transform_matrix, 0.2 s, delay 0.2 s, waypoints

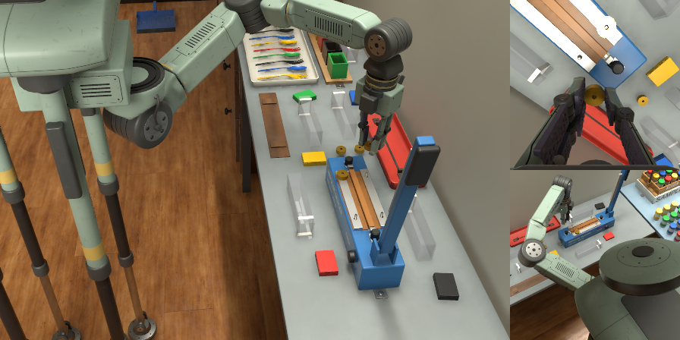R 723 -61 144, 0 0 -100, -67 74 0, 23. Base. Camera 354 -1019 921, 9 75 -66, 99 -11 1
matrix: -0.741 -0.672 0.002 0.723 -0.672 0.741 -0.002 -0.061 0.000 -0.002 -1.000 0.144; gripper: 0.023
base: 0.000 0.000 0.000

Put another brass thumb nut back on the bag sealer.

matrix: 0.016 -1.000 0.002 0.713 -1.000 -0.016 -0.004 -0.095 0.005 -0.002 -1.000 0.138; gripper: 0.014
base: 0.000 -0.001 0.000
